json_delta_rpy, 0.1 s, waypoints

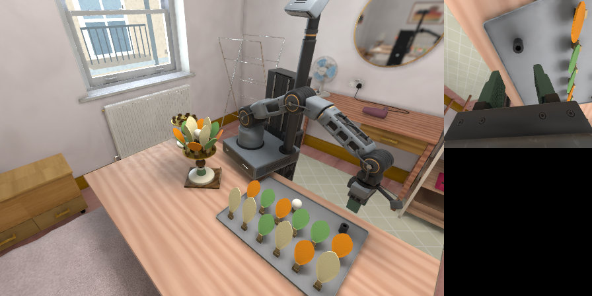R 33 614 970, 0 -1 -100, 100 10 0, 48. Base. Camera 730 840 1573, -43 -72 -54, -86 52 -1

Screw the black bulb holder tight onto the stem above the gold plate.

{"arm": {"position": {"x": -1.0, "y": 1.8, "z": -32.4}, "rotation": {"roll": -0.2, "pitch": -0.2, "yaw": -0.5}}, "base": {"forward": 0.5, "left": 0.0, "turn_left": 0.0}}
